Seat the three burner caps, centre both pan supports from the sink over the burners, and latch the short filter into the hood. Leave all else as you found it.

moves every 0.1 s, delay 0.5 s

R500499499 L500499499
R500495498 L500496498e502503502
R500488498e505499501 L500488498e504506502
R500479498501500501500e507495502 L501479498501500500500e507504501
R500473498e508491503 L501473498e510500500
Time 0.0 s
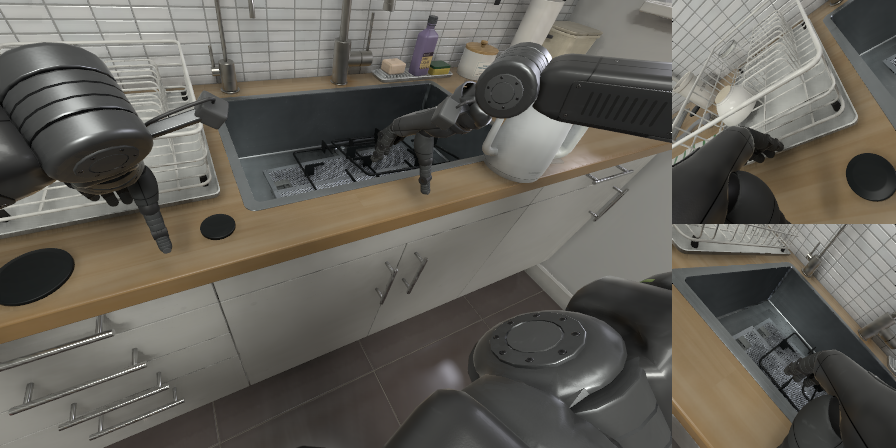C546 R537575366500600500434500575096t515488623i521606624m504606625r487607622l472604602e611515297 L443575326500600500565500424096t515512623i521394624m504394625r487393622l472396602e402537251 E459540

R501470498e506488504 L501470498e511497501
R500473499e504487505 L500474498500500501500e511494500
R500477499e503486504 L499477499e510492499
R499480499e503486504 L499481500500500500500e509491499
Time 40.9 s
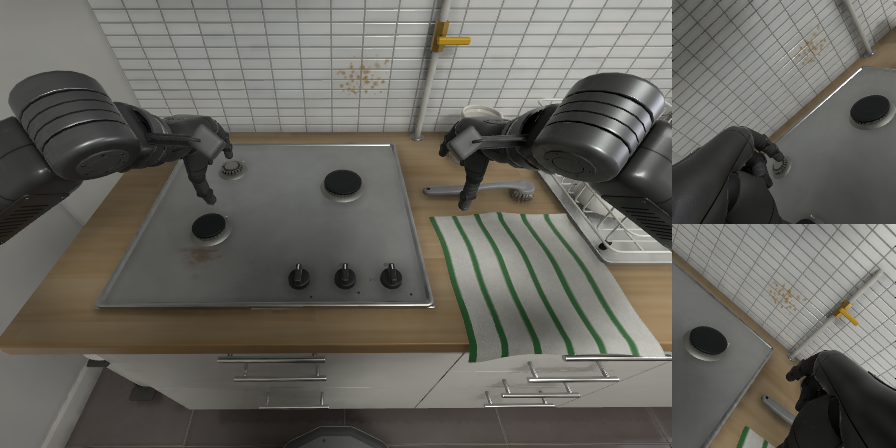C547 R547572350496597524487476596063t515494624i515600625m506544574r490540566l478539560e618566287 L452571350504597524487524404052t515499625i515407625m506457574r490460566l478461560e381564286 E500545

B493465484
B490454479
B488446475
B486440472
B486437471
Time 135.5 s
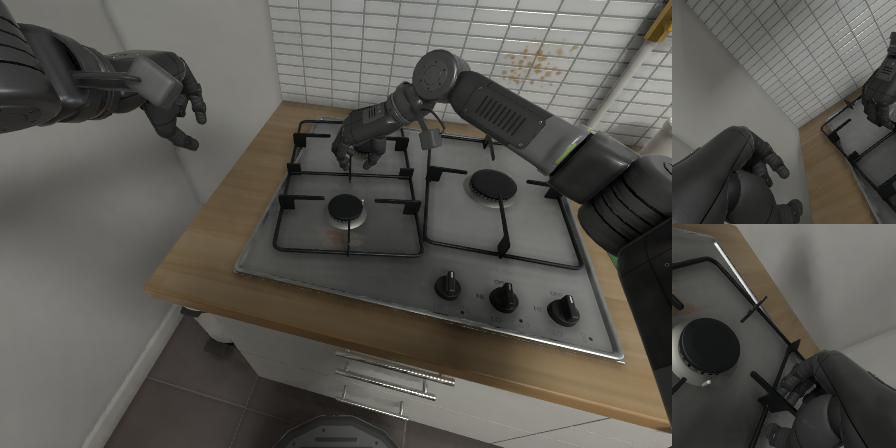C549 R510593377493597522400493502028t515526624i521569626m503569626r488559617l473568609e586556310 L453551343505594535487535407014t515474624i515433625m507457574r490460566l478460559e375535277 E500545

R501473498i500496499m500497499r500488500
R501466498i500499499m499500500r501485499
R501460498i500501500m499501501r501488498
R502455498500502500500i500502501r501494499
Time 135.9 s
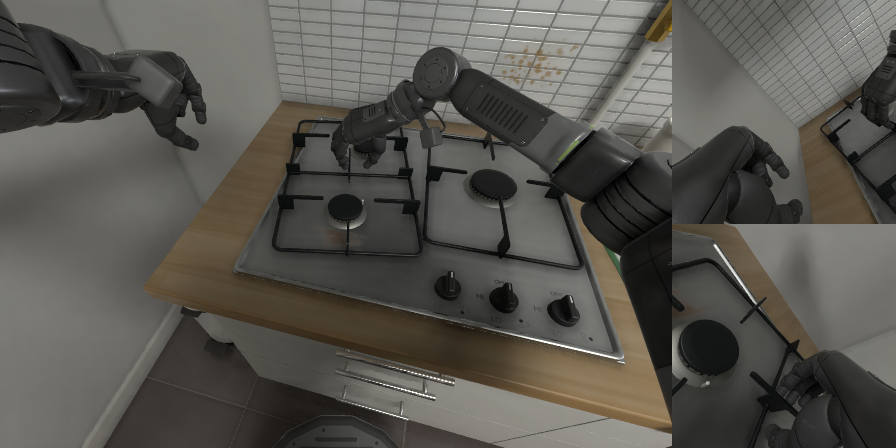C549 R510592377493597522400492502029t515526624i521570626m504570626r488575621l473570609e586555310 L453551343505594535487535407014t515474624i515433625m507457574r490460566l478460559e375535276 E500545

R505456496500504501500e503476498
R510468491500509503500
R516482486501515504500r500499500
R519490483501518505500
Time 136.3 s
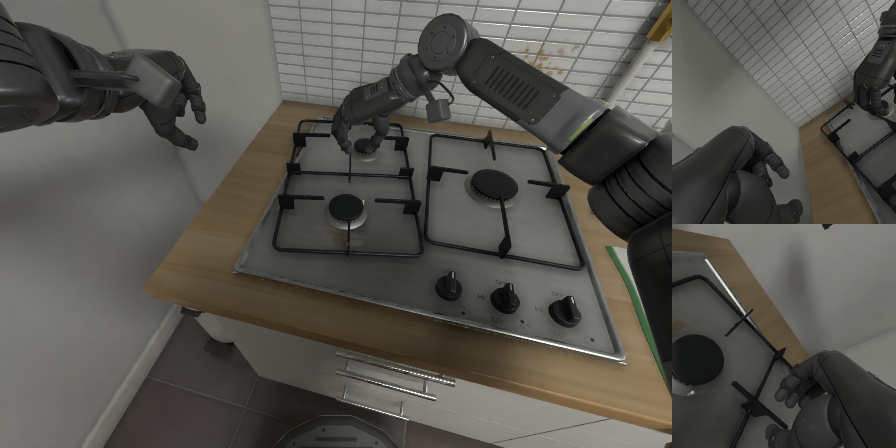C550 R510580376494598521400493502025t515526624i521565624m504566624r487572622l473570609e586550310 L453551342505594535487535407014t515474624i515433625m507457574r490460566l478460559e375535276 E500545

R520491482501519506500
R519492482500519506500
R518493483500518505500
R517492483500518505500
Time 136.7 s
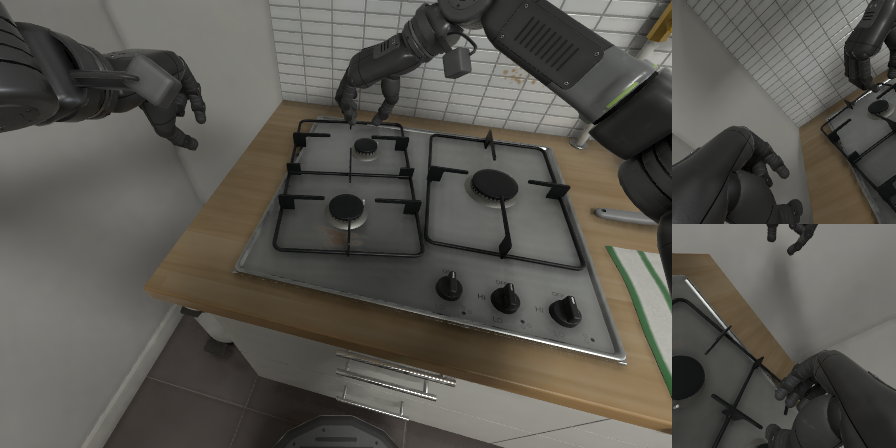C550 R513566374493597522401491511026t515526624i521567626m504567625r488568622l473570609e588542309 L453551342505594535487535407014t515474624i515433625m507457574r490460566l478460559e375535276 E500545

R517492483501518506500
R518492482501518506500e522494479
R518492482500519505500e520491479
R518491483500519505500
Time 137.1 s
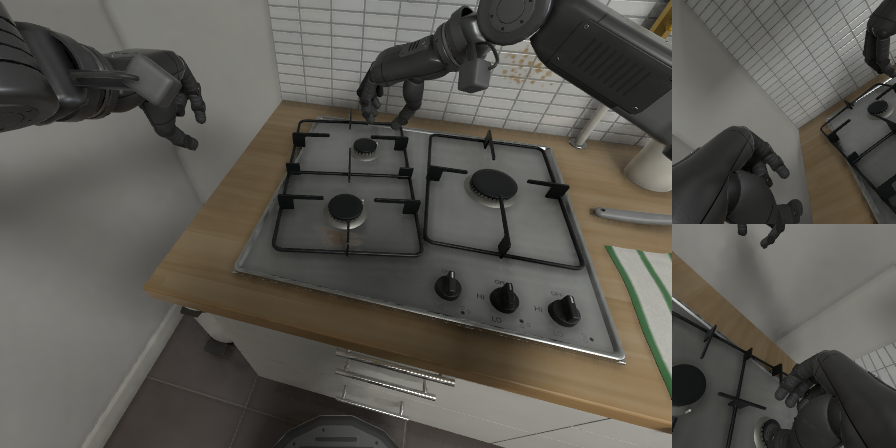C550 R520562367492597525409483537026t515526624i521567626m504567625r488568622l473570609e602541301 L453551342505594535487535407014t515474624i515433625m507457574r490460566l478460559e375535276 E500545

R518492483500519505500
R518492483500519505500
R518491483500518505500
R518491483501518505500 L500499499
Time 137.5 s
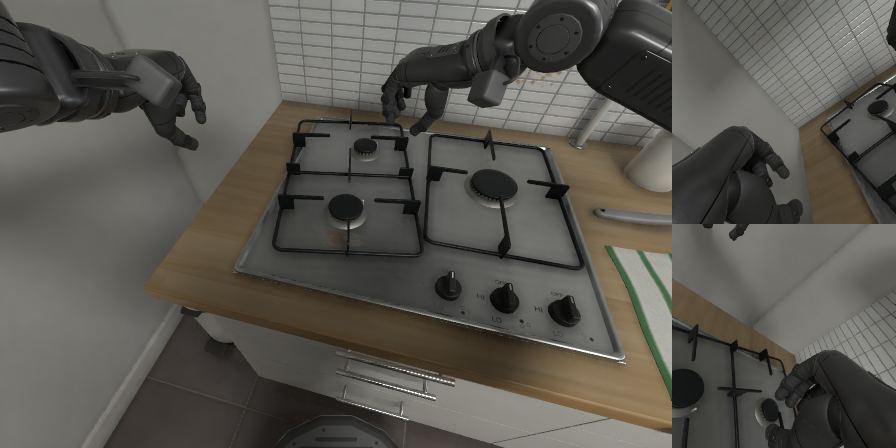C549 R527559361492596528423476559026t515526624i521567626m504567625r488568622l473570609e612539293 L453551343505594535487535407014t515474624i515433625m507457574r490460566l478460559e375535276 E500545

R518491482501519505500
R517492483500518505500
R516492484500517505500
R514493486500515504500
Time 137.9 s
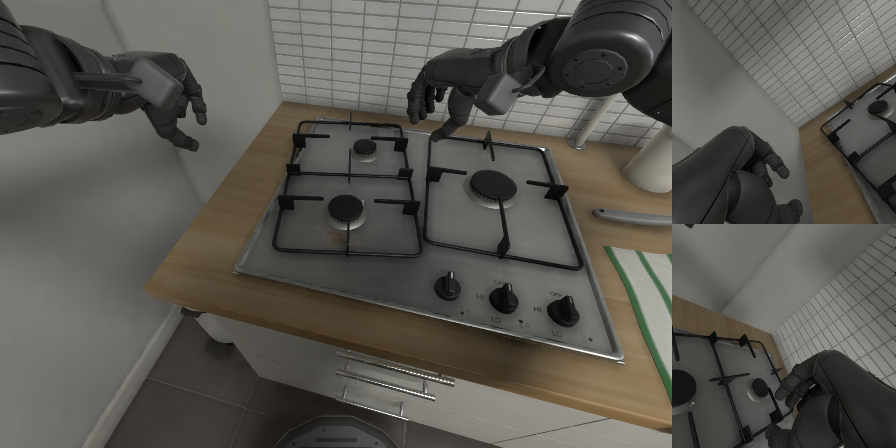C549 R535557354493595530443471577026t515526624i521567626m504567625r488568622l473570609e619537285 L453552343505594535487535407014t515474624i515433625m507457574r490460566l478460559e375535276 E500545

R512494488500513503500
R509495491500510503500
R507496493500508502500
hold
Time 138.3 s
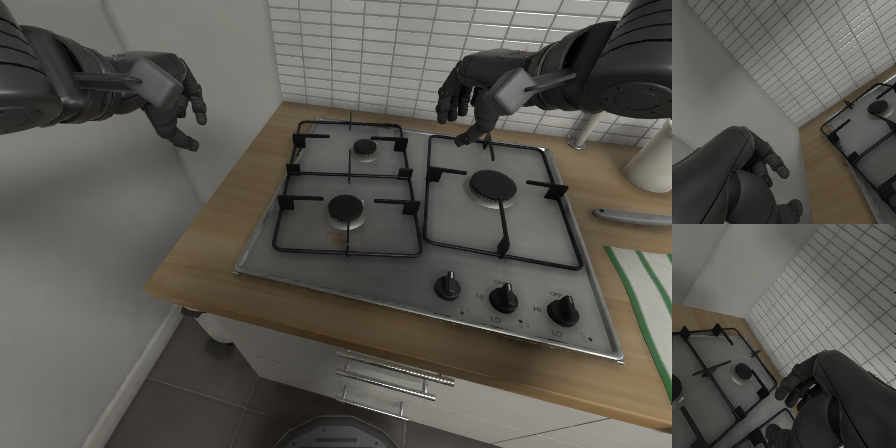C549 R542553348494594533468466588026t515526624i521567626m504567625r488568622l473570609e623537279 L453552343505594535487535407014t515474624i515433625m507457574r490460566l478460559e375535276 E500545

R501499498
hold
hold
hold
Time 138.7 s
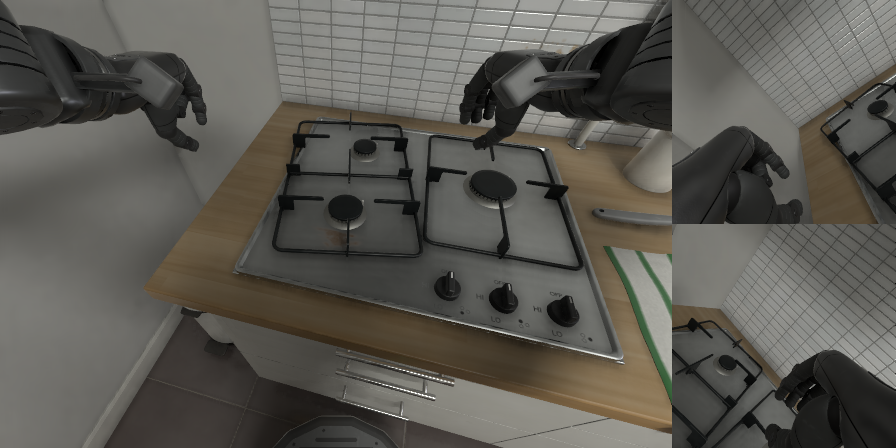C549 R546552344495594535484465592026t515526624i521567626m504567625r488568622l473570609e625536277 L453552343505594535487535407014t515474624i515433625m507457574r490460566l478460559e375535276 E500545

hold
R499499499
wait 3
R497501502500498500500
R494502504499495499500
R491504507498491498500
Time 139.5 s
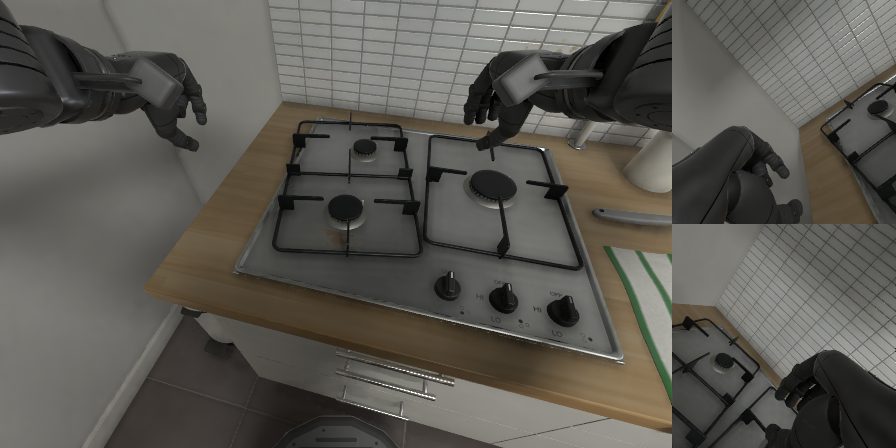C549 R547551343495594535487465593026t515526624i521567626m504567625r488568622l473570609e625536276 L453552343505594535487535407014t515474624i515433625m507457574r490460566l478460559e375535276 E500545

R488505510498488498500e497499506
R485507512497485497500
R483507514497483497500
R482508515497482497500
R481508516497481496500
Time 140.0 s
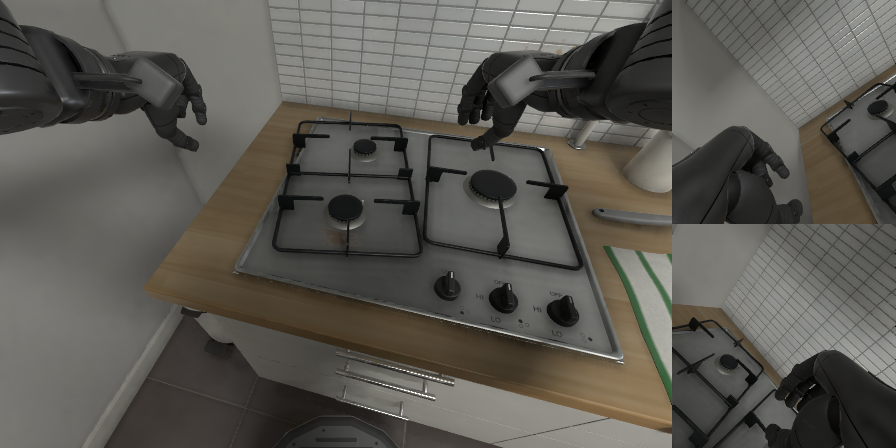C549 R546552344495594533482466592026t515526624i521567626m504567625r488568622l473570609e624536277 L453552343505594535487535407014t515474624i515433625m507457574r490460566l478460559e375535277 E500545

R481508515497481496500
R480508515497481497500
R481508515497481497500
R481508515497481497500
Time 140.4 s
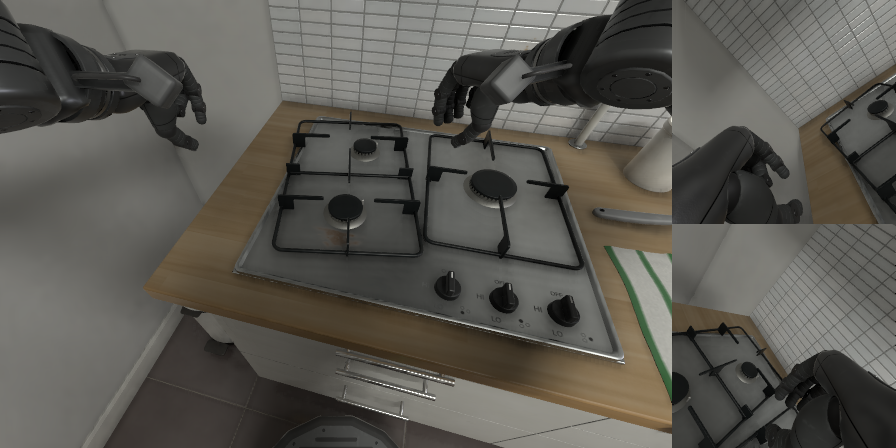C549 R539555350492596528461471588026t515526624i521567626m504567625r488568622l473570609e622536281 L453551343505594535487535407014t515474624i515433625m507457574r490460566l478460559e375535276 E500545

R481508515497481496500
R481508515497481496500
R481508515497481496500e475502521
R481508515497482497500
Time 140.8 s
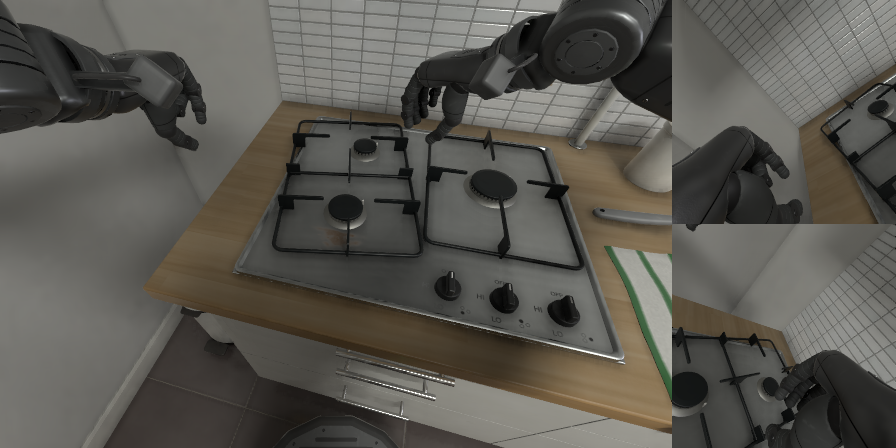C549 R532559355491597521440478577026t515526624i521567626m504567625r488568622l473570609e617537288 L453551343505594535487535407014t515474624i515433625m507457574r490460566l478460559e375535276 E500545

R481507515498482497500
R481507515498481496500
R481508515497481496500
R480508516497481496500
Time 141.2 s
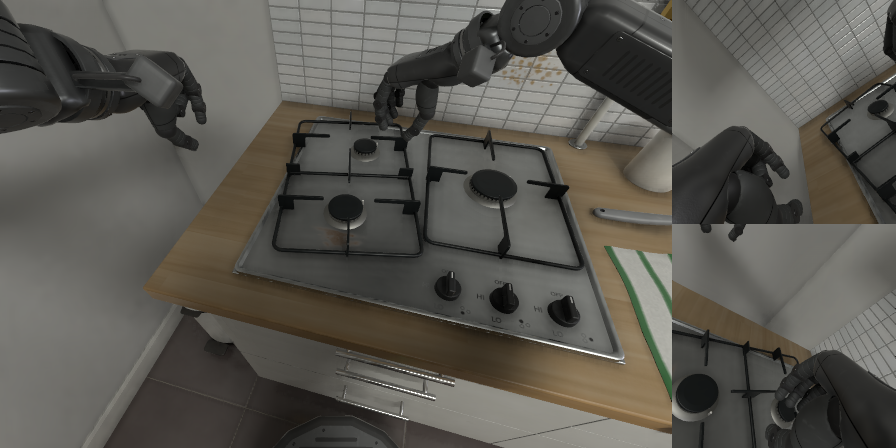C549 R523563362491599513418486556026t515526624i521567626m504567625r488568622l473570609e608539297 L453552343505594535487535407014t515474624i515433625m507457574r490460566l478460559e375535276 E500545

R481509515497482496500
R483511513497483496500
R488517509498488498500
R493522505500493499500
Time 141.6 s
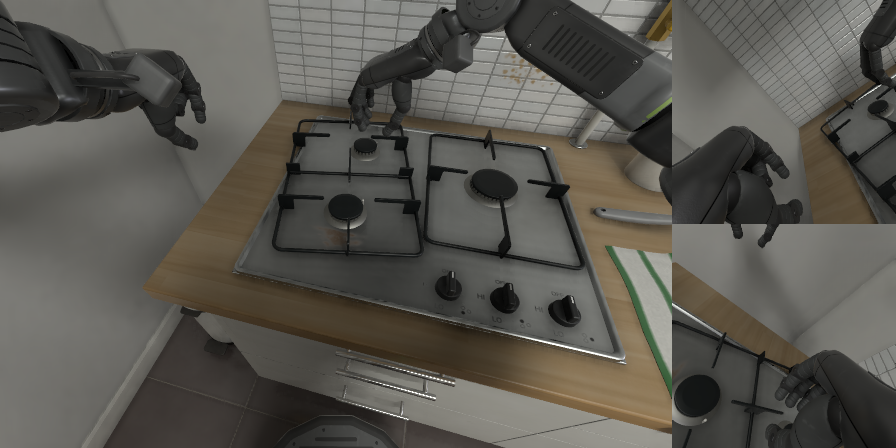C550 R515566369494600507406492532026t515526624i521567626m504567625r488568622l473570609e595540305 L453551342505594535487535407014t515474624i515433625m507457574r490460566l478460559e375535276 E500545

R499523501
R502519499
R502511499500500500500e501503500
hold
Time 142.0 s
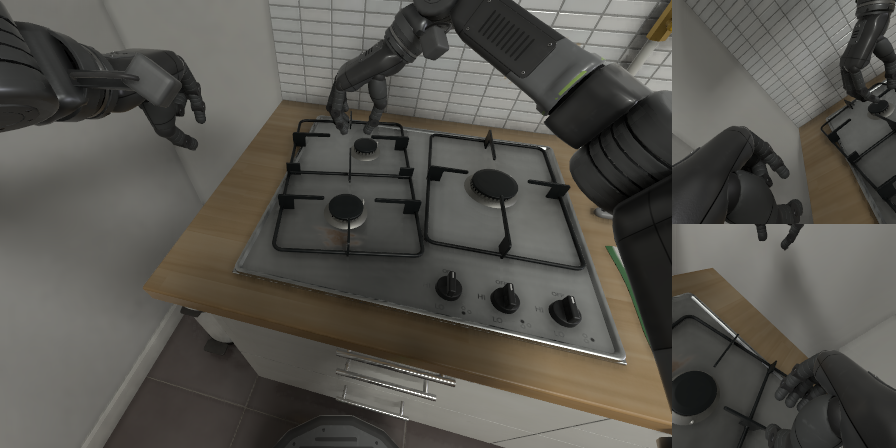C550 R508571374498600500400498508026t515526624i521567626m504567625r488568622l473570609e577541313 L453551342505594535487535407014t515474624i515433625m507457574r490460566l478460559e375535276 E500545

hold
hold
R501499499
hold
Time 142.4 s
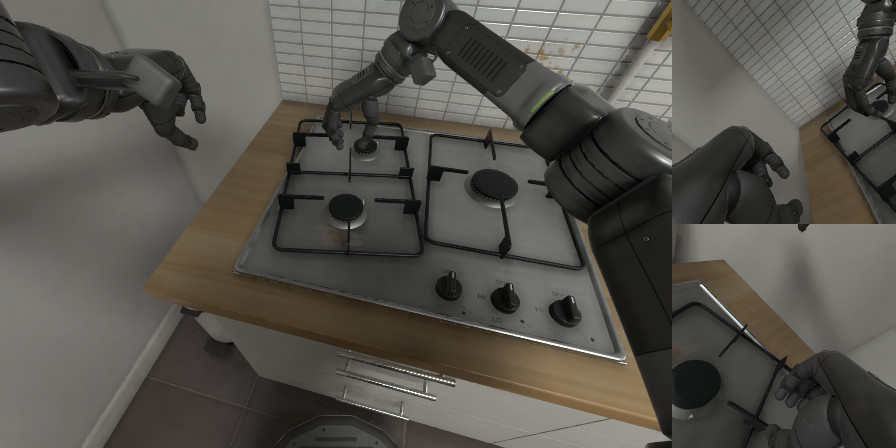C550 R506580375499600500400499504026t515526624i521567626m504567625r488568622l473570609e573546314 L453551342505594535487535407014t515474624i515433625m507457574r490460566l478460559e375535276 E500545

hold
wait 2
R502499498
hold
R502499499
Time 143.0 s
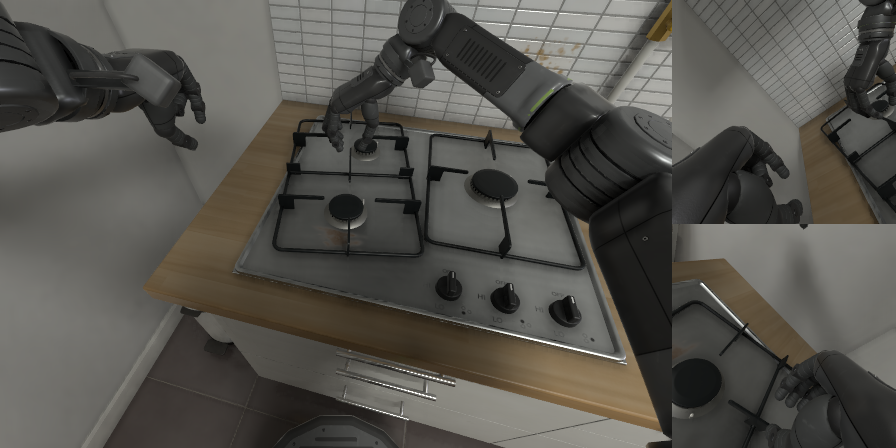C550 R506580375499600500400499504026t515526624i521567626m504567625r488568622l473570609e573545314 L453551342505594535487535407014t515474624i515433625m507457574r490460566l478460559e375535276 E500545

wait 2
R502505500501500500500
R502512500
R503516501502499501500
R502515501
R502513500
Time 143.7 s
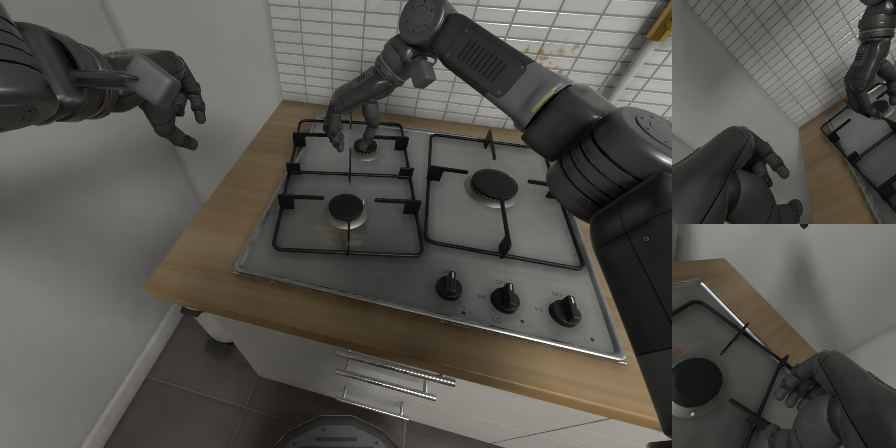C550 R507580375499600500400499504026t515526624i521567626m504567625r488568622l473570609e573546314 L453551342505594535487535407014t515474624i515433625m507457574r490460566l478460559e375535276 E500545

R501512498
R501511499
R501511499
R501507499
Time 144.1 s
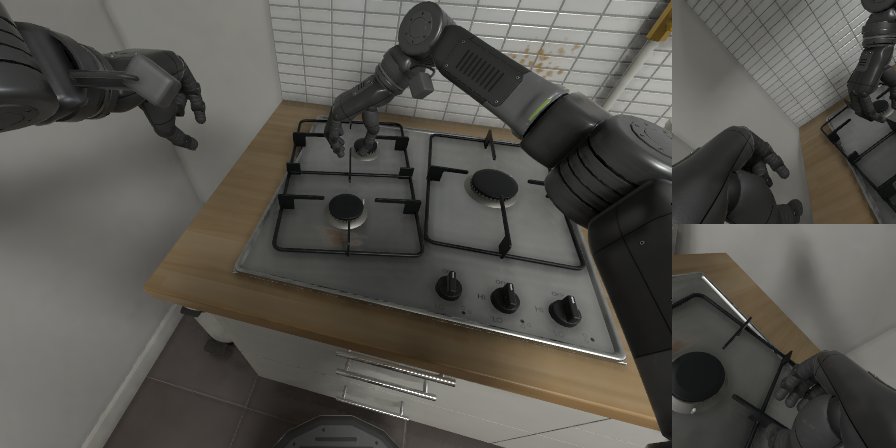C550 R507585376499600502400499504026t515526624i521567626m504567625r488568622l473570609e574548314 L453551342505594535487535407014t515474624i515433625m507457574r490460566l478460559e375535276 E500545

hold
hold
Rt500502500i500497500m500497500r500497500l500497500
Rt500504500i500494500m500495500r500495500l500495500
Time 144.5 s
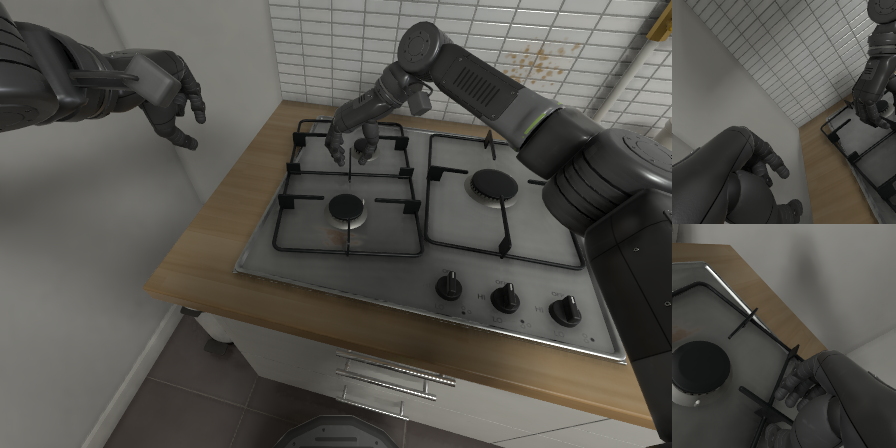C550 R507590376498600502400498503026t515526624i521567626m504567625r488568622l473570609e575552314 L453551342505594535487535407014t515474624i515433625m507457574r490460566l478460559e375535276 E500545

Rt500504500m500495500r500495500
Rt500504500i500494500m500494500r500495500l500495500
Rt500504500i500494500m500494500r500495500l500495500
Ri500494500m500494500r500495500l500494500
Rt500504501i500494500m500494500r500495500l500494500
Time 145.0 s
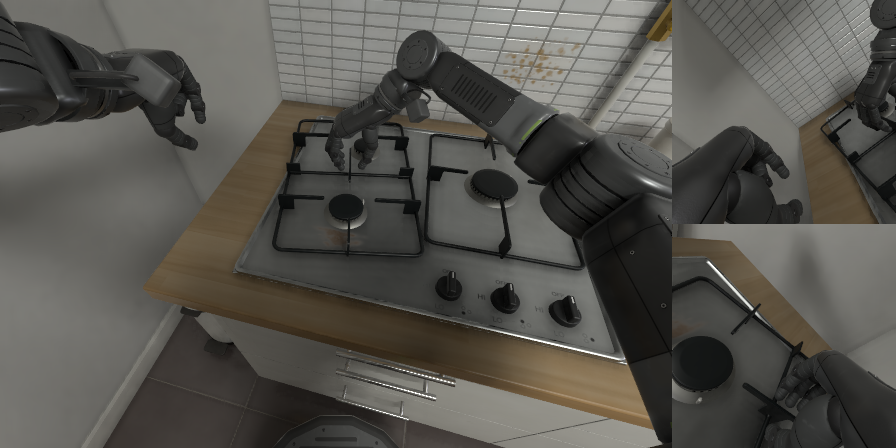C550 R507592376498600502400498503026t515526624i521567626m504567625r488568622l473570609e575553314 L453551342505594535487535407014t515474624i515433625m507457574r490460566l478460559e375535276 E500545

Rt500504500i500499499m500499499r500495500l500494500
Rt500505500m500500499r500495500l500494500
R502499499t500506499i500500499r500494500l500495500
Rt500505500r500499499
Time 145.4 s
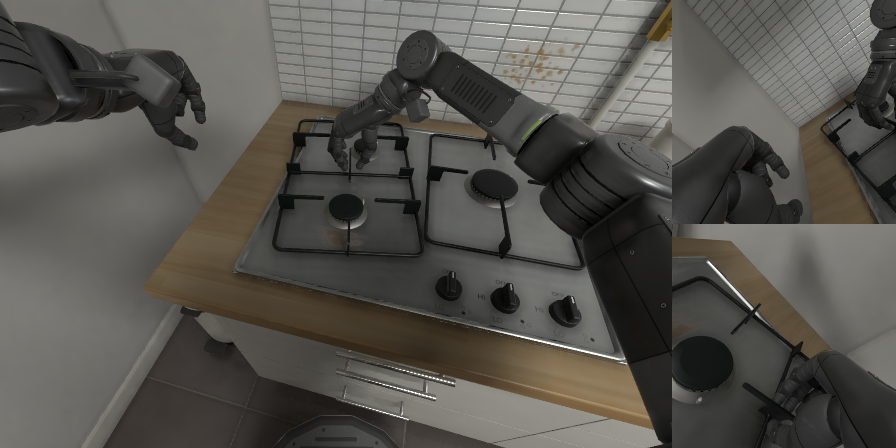C550 R507592376498600502400498503015t515530624i521560626m504561626r488562622l472564609e575553314 L453551342505594535487535407014t515474624i515433625m507457574r490460566l478460559e375535276 E500545

Rt500505500i500501500r500500499
Rt500501500i500499500r500497499l500501500
Rt502516493i499491497m501495498r501496498
Rt504531483i499482493m501490496r501493497
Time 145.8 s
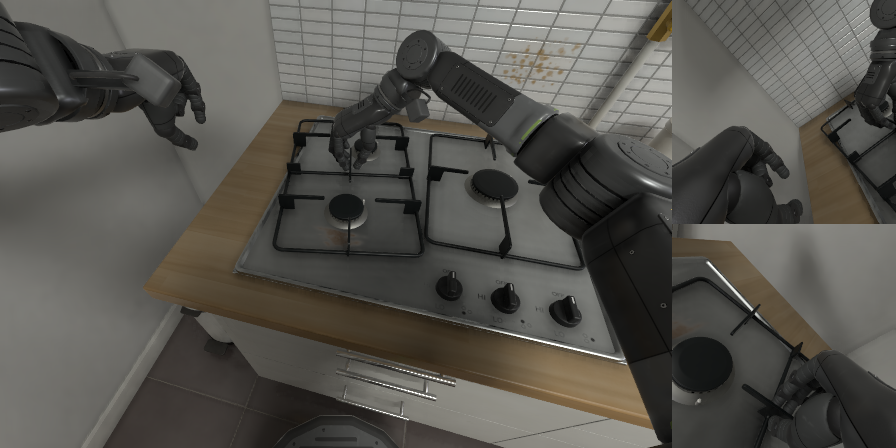C550 R507592376498600502400498503006t515536625i521557625m504557625r488556622l472556610e575553314 L453551342505594535487535407014t515474624i515433625m507457574r490460566l478460559e375535276 E500545

Rt506541473i499477488m501487493r501491496
Rt506539475m500488494r501492497
Rt506539475i498477488l500499500
Rm501488494r502492496
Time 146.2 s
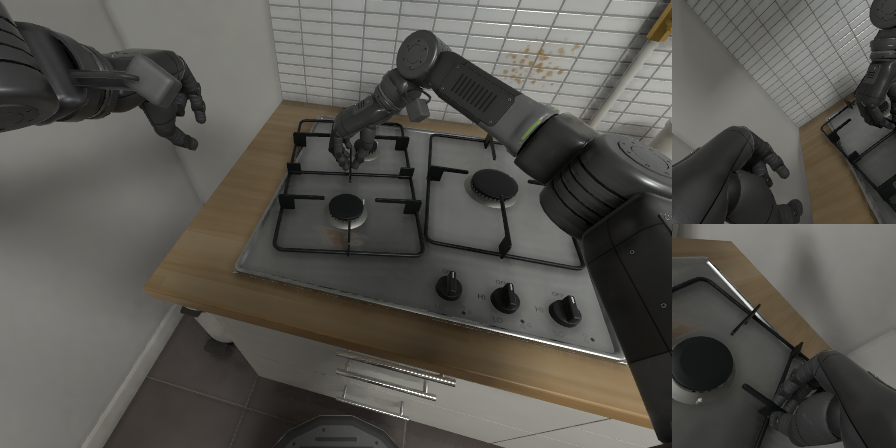C550 R507592376498600502400498503003t515540625i521557625m504557625r487556622l472553609e575553314 L453551342505594535487535407014t515474624i515433625m507457574r490460566l478460559e375535276 E500545

hold
hold
R501495499
R501491499
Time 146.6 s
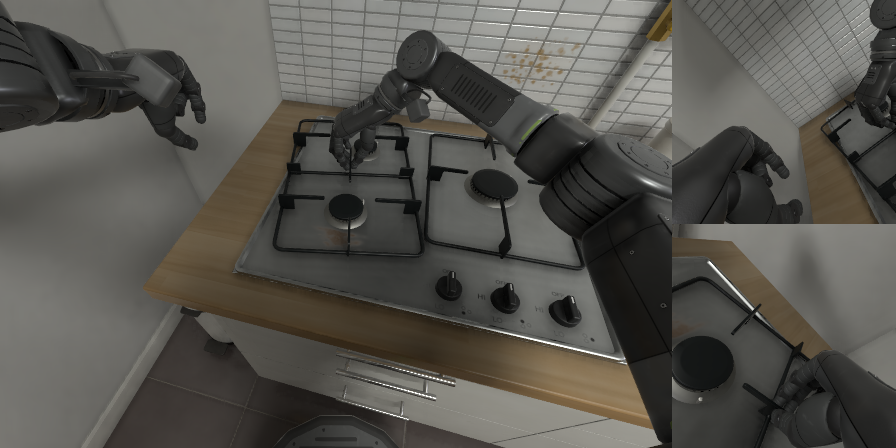C550 R507593376498600502400498503000t515543623i520555625m503555624r487555622l472554610e575553314 L453551342505594535487535407014t515474624i515433625m507457574r490460566l478460559e375535276 E500545

R501489499
R500488498501501500500r500494497
R501491498500502500500
R502491498500502500500
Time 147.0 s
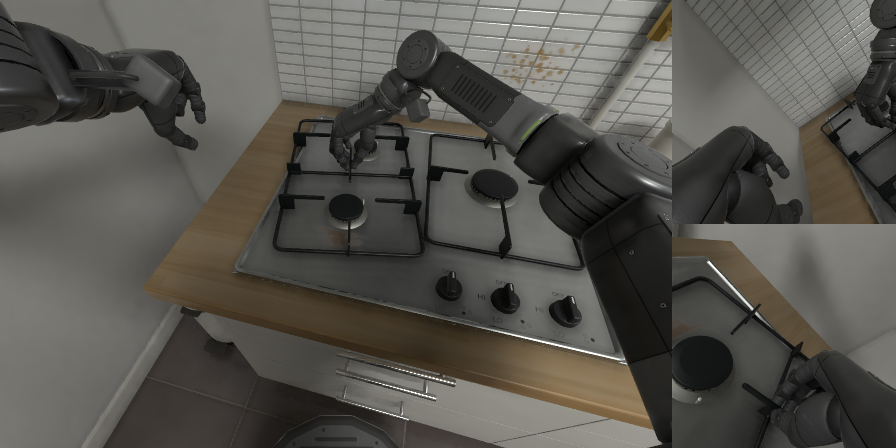C550 R507592376498600502400498503000t516542623i522555625m505555624r488555622l472553610e575553313 L453551342505594535487535407014t515474624i515433625m507457574r490460566l478460559e375535276 E500545

R502493499500502500500t504538475i497475487r500497499
R502494499500502500500
R502497498500502500500
R502496498500502500500
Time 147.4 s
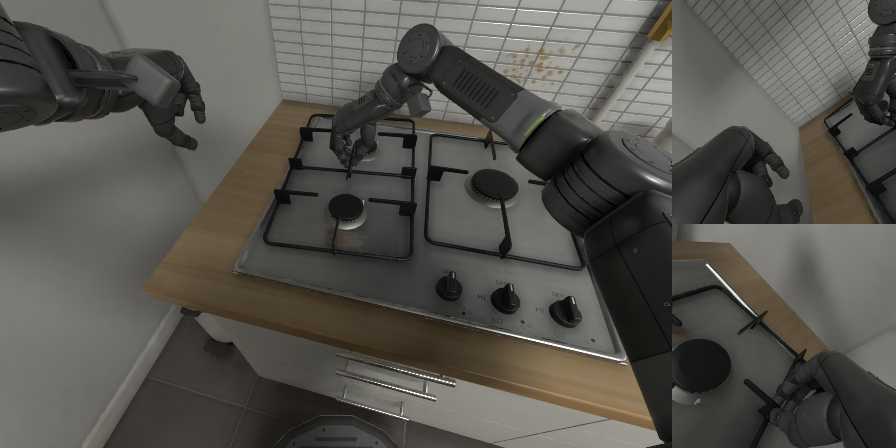C550 R507590376499600502400498504000t517543623i522556625m505554624r488552620l472553610e575552313 L453551342505594535487535407014t515474624i515433625m507457574r490460566l478460559e375535275 E500545

R502497498500502500500
R502496498500502500500
R502496498500502500500t503537476
R501496498500502501500
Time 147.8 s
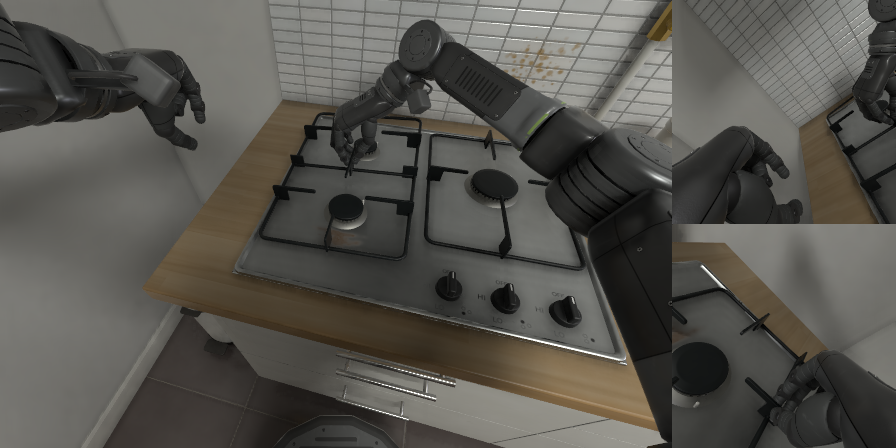C550 R508589376499600502400499507000t517543623i521556625m505554624r487552621l472553610e575551313 L453551342505594535487535407014t515474624i515433625m507457574r490460566l478460559e375535276 E500545

R501496499500502501500
R502497499500502500500
R502496498500502500500
R502496498500502500500
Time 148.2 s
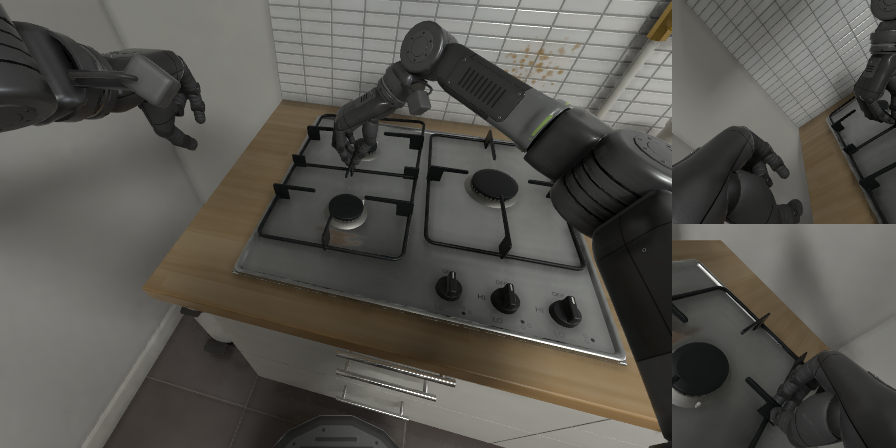C550 R508589376499600502400499510000t517543623i521556625m505554624r487552621l472553610e577551313 L453551342505594535487535407014t515474624i515433625m507457574r490460566l478460559e375535276 E500545

R502496498500502500500
R502497498500502500500e501496500
R502496499500502500500e501497499
R502496499500502500500t502537476i498474486e501498499
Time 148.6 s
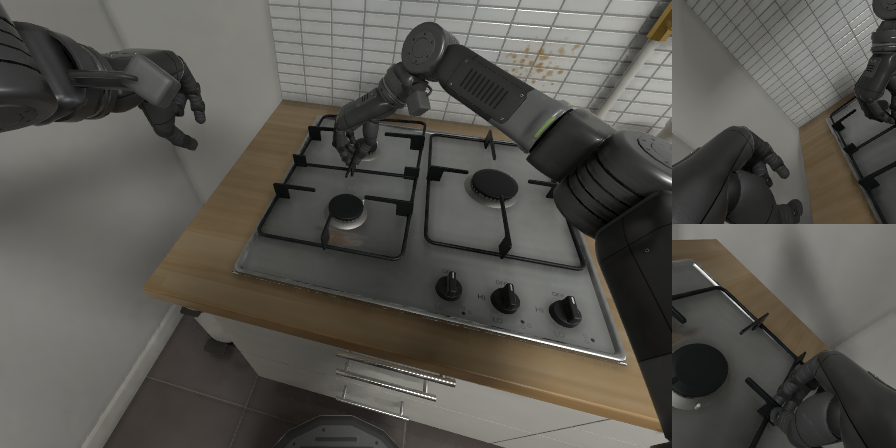C550 R509589376499600501401499512000t517543623i521556625m505554624r487552621l472553610e578551313 L453551342505594535487535407014t515474624i515433625m507457574r490460566l478460559e375535276 E500545

R501497498500502500500e501499500
R501497498500502500500e501498500
R502496498500502500500e501498500
R502496498500503500500e501499500
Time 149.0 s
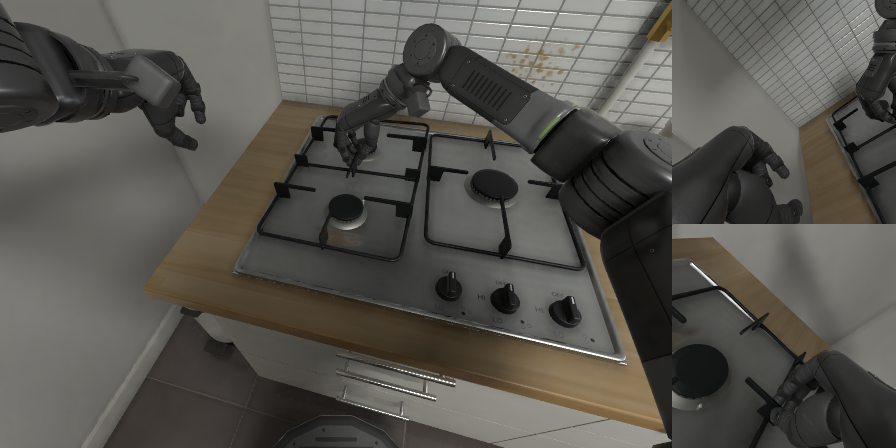C550 R509589376499600501401499515000t517543623i521556625m505554624r487553621l472553610e579551312 L453551342505594535487535407014t515474624i515433625m507457574r490460566l478460559e375535276 E500545

Re501499500
R502496499500502500500
R502496499499502500500
R502496499500502500500
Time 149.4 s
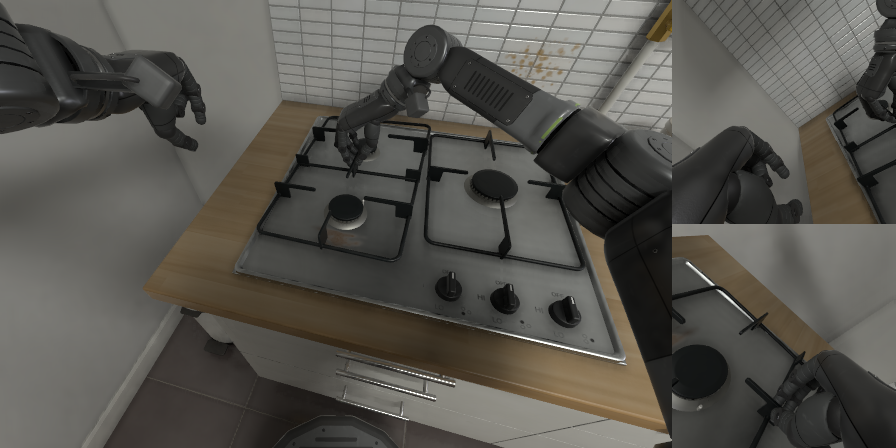C550 R509589375499600501402499517000t516543623i521556625m505555625r487553621l472553610e580551312 L453552342505594535487535407014t515474624i515433625m507457574r490460566l478460559e375535276 E500545

R502496498500502500500
R502496498500502500500t502537477m500488493r501496499
R501496498500502500500
R501497498500502500500
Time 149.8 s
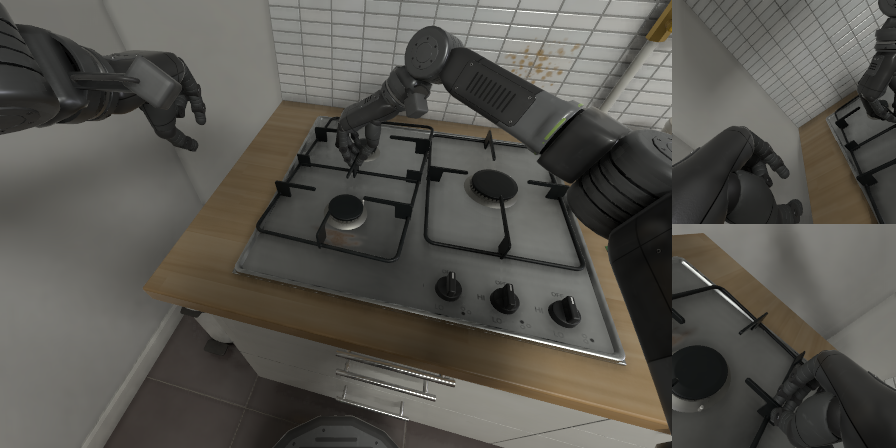C550 R510589375500600500402500520000t516543623i521556625m505555625r487553621l472553610e581550312 L453552342505594535487535407014t515474624i515433625m507457574r490460566l478460559e375535276 E500545

hold
R501496499
hold
hold
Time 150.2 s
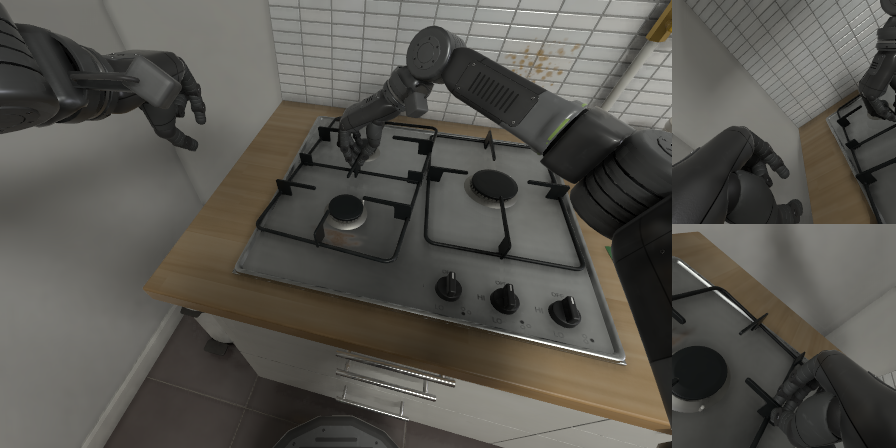C550 R511589375500600500403500523000t516543623i521556625m504554624r487553621l472553610e581550311 L453552342505594535487535407014t515474624i515433625m507457574r490460566l478460559e375535276 E500545

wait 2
R501497498500499501500
hold
R501498499500498502500
Rt501536477i498473485
R500497499501499502500
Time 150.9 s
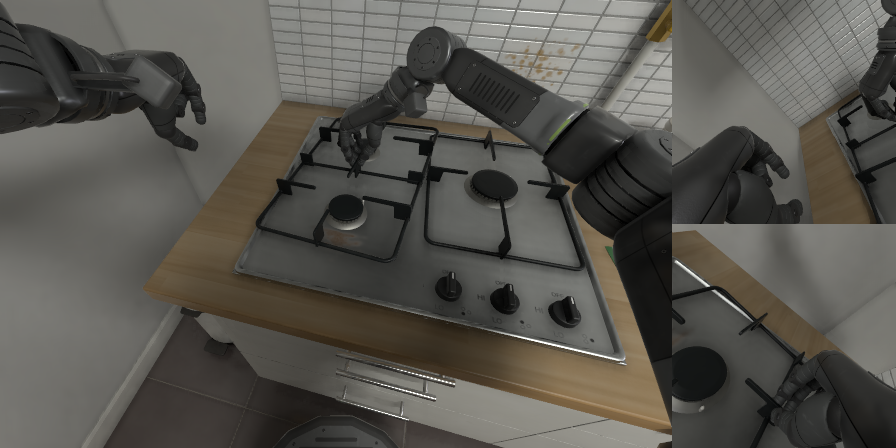C550 R511589375500600500403500524000t516543623i521556625m504554624r488553621l472553610e582550311 L453552342505594535487535407014t515474624i515433625m507457574r490460566l478460559e375535276 E500545

R500497499501498502500
hold
R501497499500498501500
R501496498
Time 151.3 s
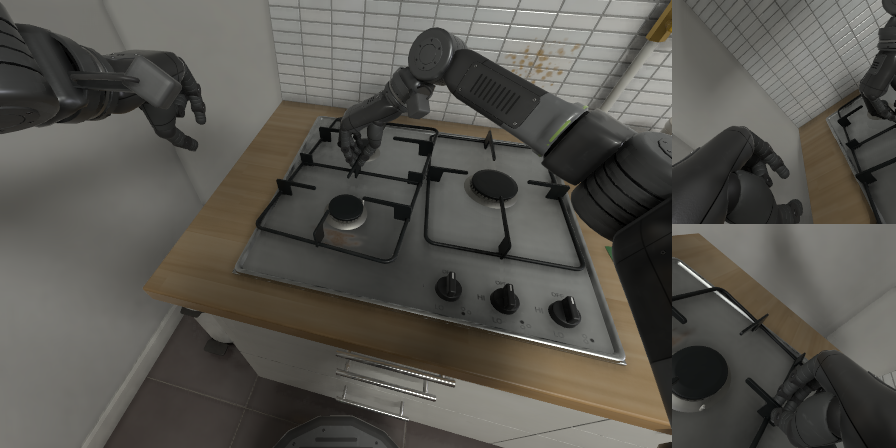C550 R511590375498600500403498522000t516543623i521556625m504554624r488552621l472553610e582551311 L453552342505594535487535407014t515474624i515433625m507457574r490460566l478460559e375535276 E500545

R501497498500498501500
R501497498500499502500
R501497499500499502500
R501497499501498501500
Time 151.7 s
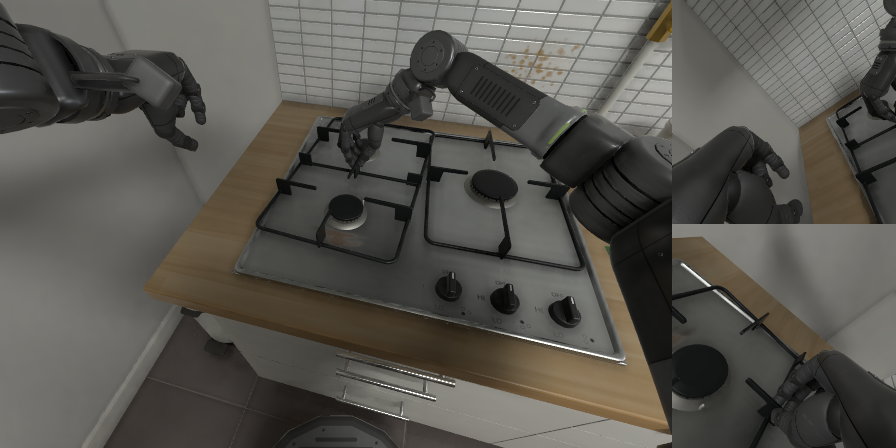C550 R511590375496600500402496520000t516543623i521556625m504554624r488552621l472553610e582552311 L453552342505594535487535407014t515474624i515433625m507457574r490460566l478460559e375535276 E500545

R501497499501498501500
R501497499500498502500
R501497499
R500497498500499501500
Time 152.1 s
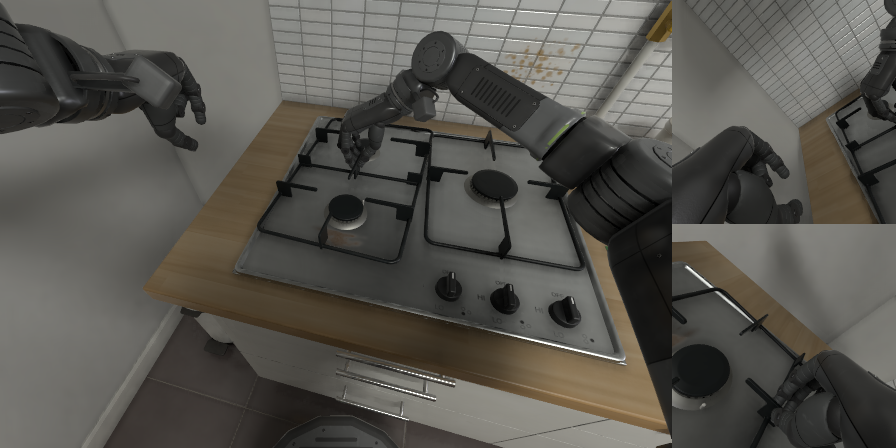C550 R511590375495600500402495518000t516543623i521556625m504554624r488552621l472553610e582553311 L453552342505594535487535407014t515474624i515433625m507457574r490460566l478460559e375535276 E500545

R500497498501498501500
R501497499501498502500
R501497499500498502500t501536478
hold
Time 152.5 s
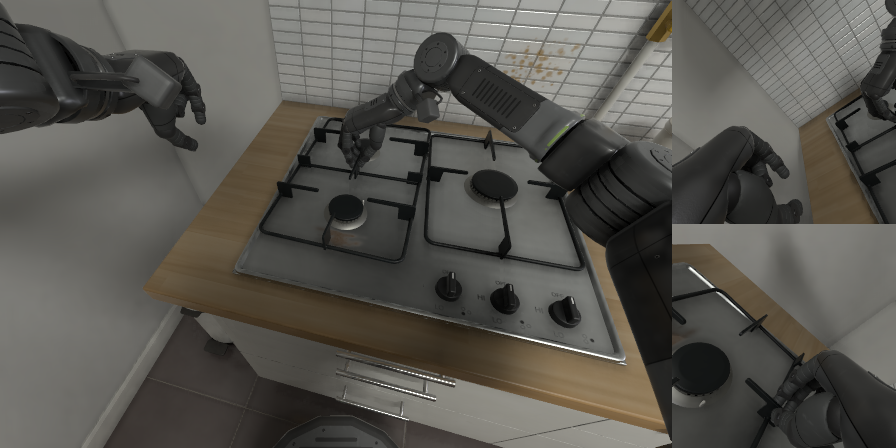C550 R511591376492600500401492515000t516543623i521556625m504554624r488552621l472553610e582553311 L453552342505594535487535407014t515474624i515433625m507457574r490460566l478460559e375535276 E500545

R501497498500498501500
hold
R501497499500499501500
hold
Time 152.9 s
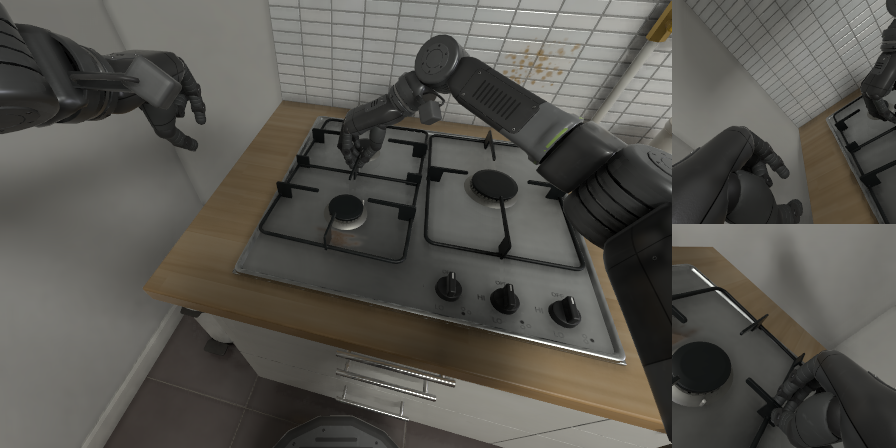C550 R510591376491600501401491513000t516543623i521556625m504554624r488552621l472553610e582554311 L453552342505594535487535407014t515474624i515433625m507457574r490460566l478460559e375535276 E500545

hold
hold
hold
R501498498
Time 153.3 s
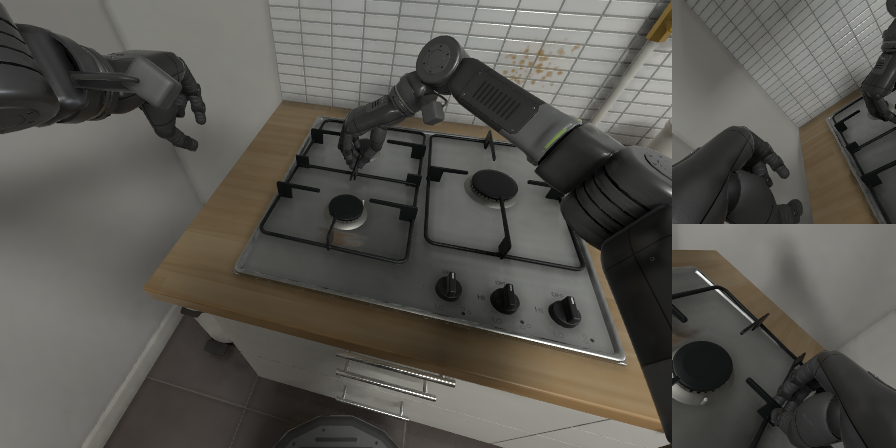C550 R511591375489599500401490511000t516543623i521556625m504554624r488552621l472553610e581555311 L453552342505594535487535407014t515474624i515433625m507457574r490460566l478460559e375535276 E500545

R501500498
R501502499
R501502499500499500500
R501502499
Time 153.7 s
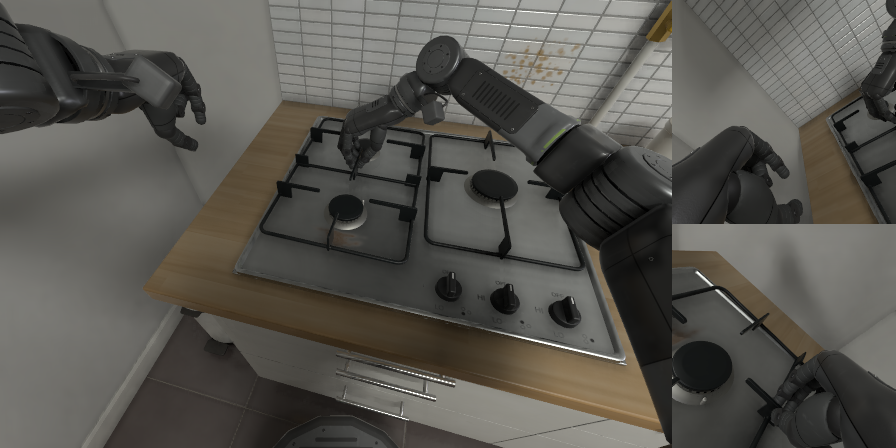C550 R510591376489599500401489511000t516543623i521556625m504554624r488552621l472553610e581555311 L453552342505594535487535407014t515474624i515433625m507457574r490460566l478460559e375535276 E500545

R501501499500499501500
Rt500536479i498472485
hold
hold
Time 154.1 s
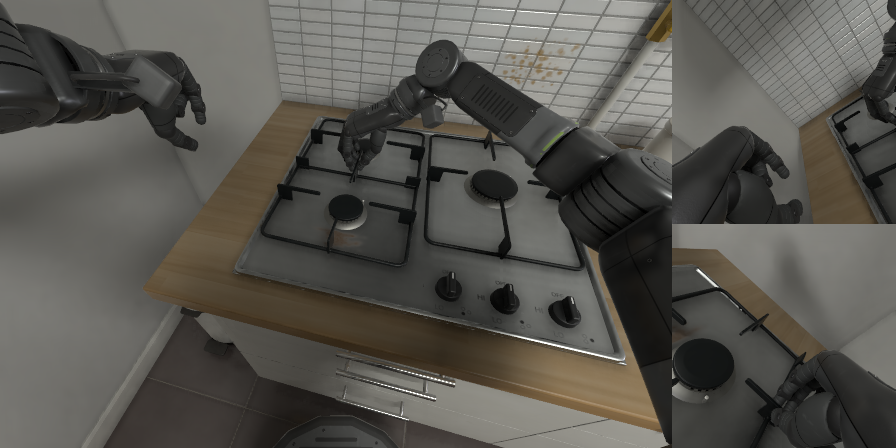C550 R510593376489599500401489511000t516543623i521556625m504554624r488552621l472553610e581556311 L453552342505594535487535407014t515474624i515433625m507457574r490460566l478460559e375535276 E500545

R501502499t499520491i499485493m500494497r500499500
Rt500501500i500501500m500500501r500501500
Rt500499500m500501500l500501500
Rt500499500i500502500m500502500r500502500l500502500
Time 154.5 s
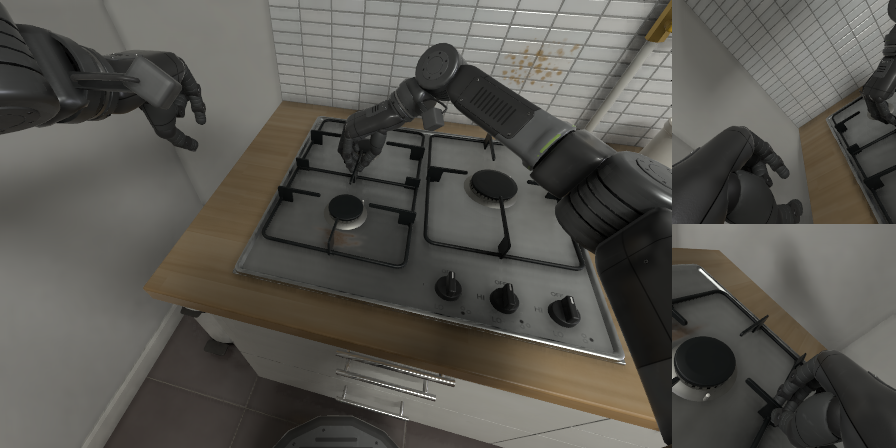C549 R510594376488599500401488509000t516543623i521556625m504554624r488552621l472553610e581557312 L453551342505594535487535407014t515474624i515433625m507457574r490460566l478460559e375535276 E500545

Rt500499499i500502499m500502499r500502500l500503500
Rt500498500i500502500m500503500r500503500l500504500
Rt500489500i500508500m500509500r500509500l500509500
Rt499485501i500509501m500510501r500509500l500513500
Rt499489501i500506500r500510500
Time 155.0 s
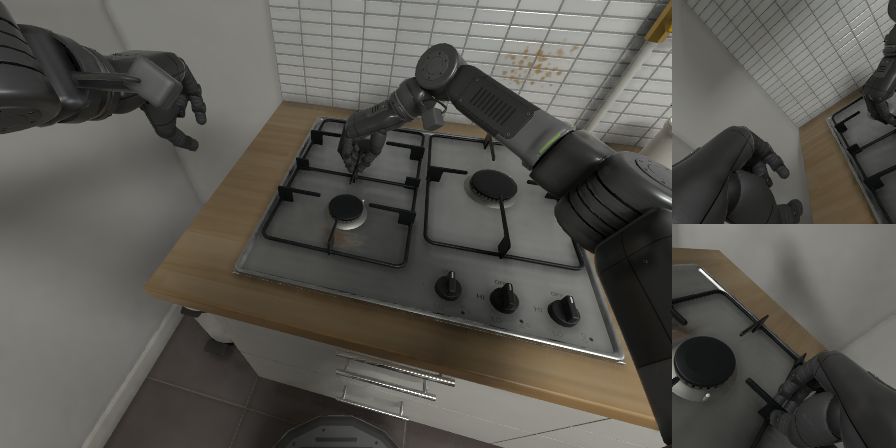C549 R510594376488599500401488509000t516541624i521558625m504555625r488553621l472553610e580557312 L453552343505594535487535407014t515474624i515433625m507457574r490460566l478460559e375535276 E500545

Rr500507500l501507500
R501499499t500499500
hold
R501495499
